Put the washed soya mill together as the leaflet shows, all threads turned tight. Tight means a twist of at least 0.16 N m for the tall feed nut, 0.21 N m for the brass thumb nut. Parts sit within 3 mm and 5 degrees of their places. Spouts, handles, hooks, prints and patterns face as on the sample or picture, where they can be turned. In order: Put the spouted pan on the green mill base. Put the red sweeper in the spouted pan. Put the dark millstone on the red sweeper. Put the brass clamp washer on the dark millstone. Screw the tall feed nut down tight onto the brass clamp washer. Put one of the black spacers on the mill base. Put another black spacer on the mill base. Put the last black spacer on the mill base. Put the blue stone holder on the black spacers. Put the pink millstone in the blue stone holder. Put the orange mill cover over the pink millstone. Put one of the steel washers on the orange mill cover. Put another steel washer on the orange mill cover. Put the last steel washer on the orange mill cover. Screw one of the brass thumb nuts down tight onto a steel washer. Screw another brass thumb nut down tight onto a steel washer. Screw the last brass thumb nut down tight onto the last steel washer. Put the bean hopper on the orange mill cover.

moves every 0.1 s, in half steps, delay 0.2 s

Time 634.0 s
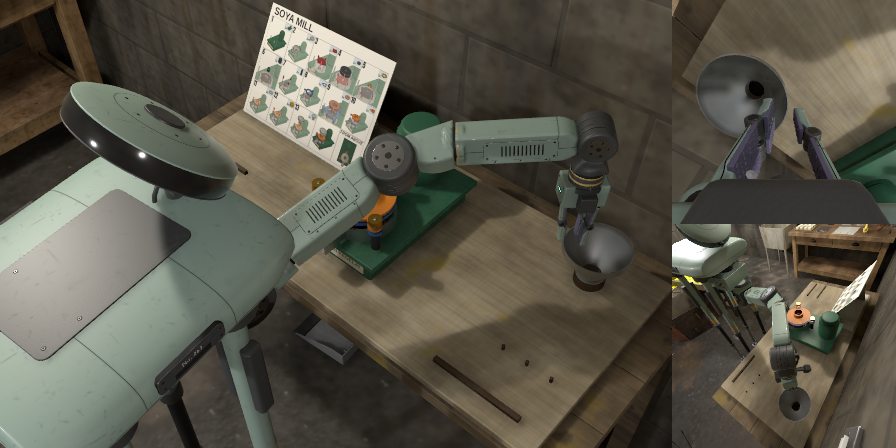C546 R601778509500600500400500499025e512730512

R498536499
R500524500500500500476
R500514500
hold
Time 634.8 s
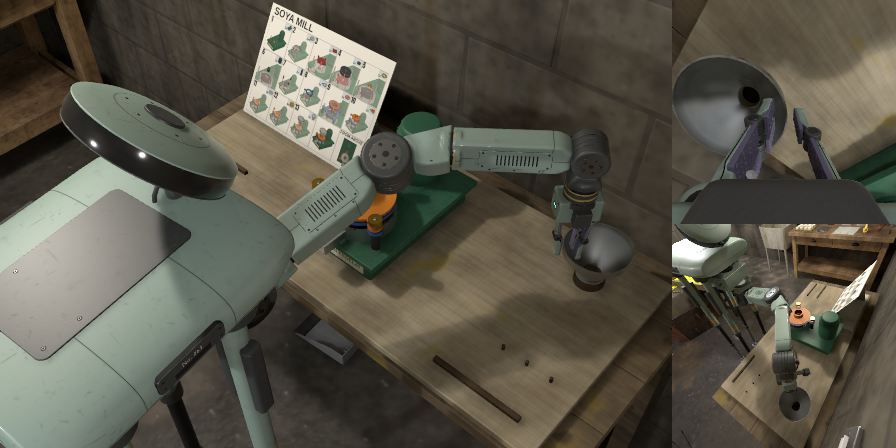C546 R601787509500600500400500499024e511733515

hold
hold
R500486500
R500466500
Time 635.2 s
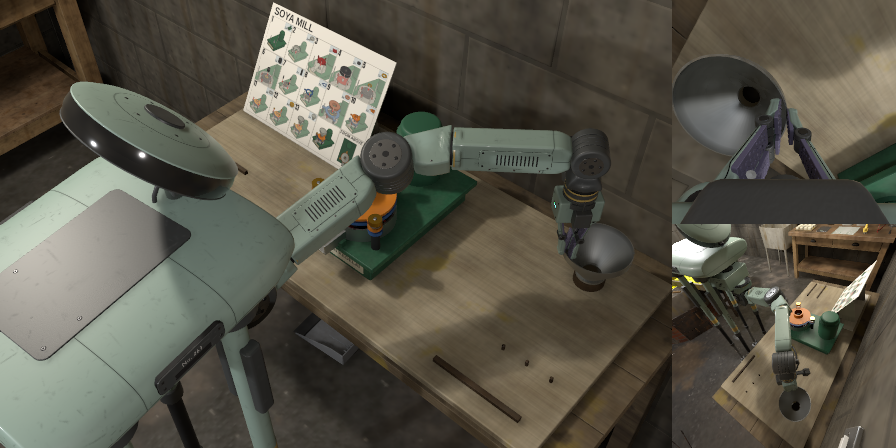C546 R601787509500600500400500499006e511733515

R496438502500502500500
R488422506500504500500
R468428515500514500500
R446444526501524498500
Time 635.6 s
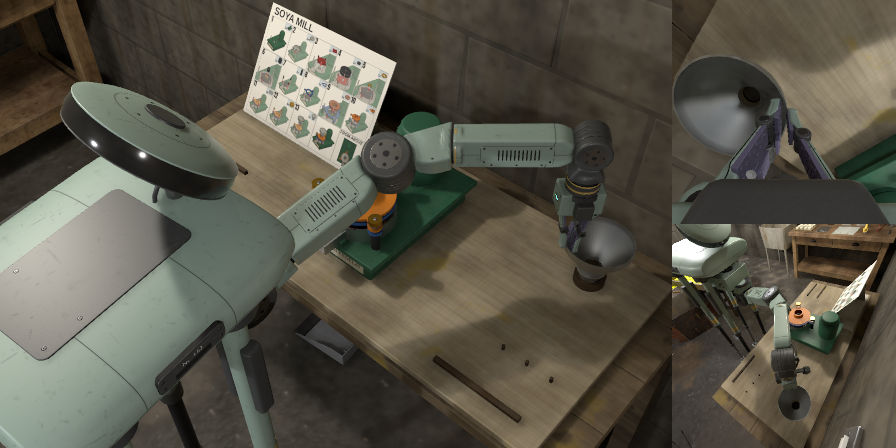C546 R600780509500600500400500499006e511730513

R427458537501530498500
R421466539502534501500e427482567
R417468541502538501500e429502571
R415468543502538501500e425502563
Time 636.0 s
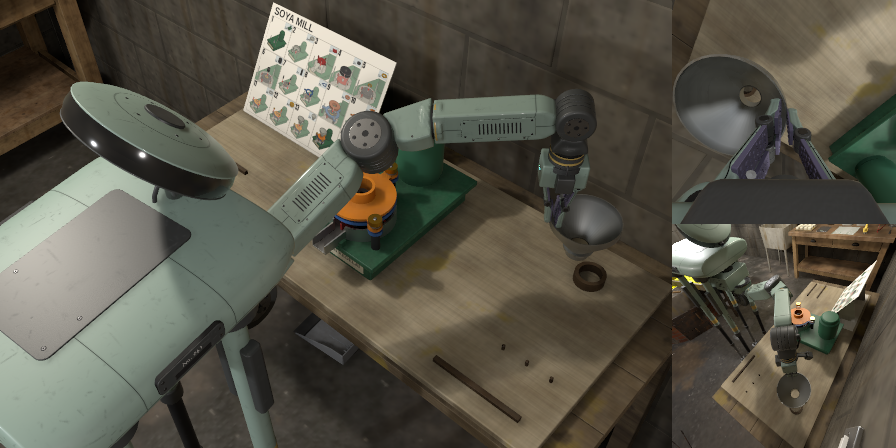C546 R590767514501600501401500515006e501722521

R415468543502536501500e426490549
R417468541500536503500e423486539
R415468543500538503500
R417470541502536501500
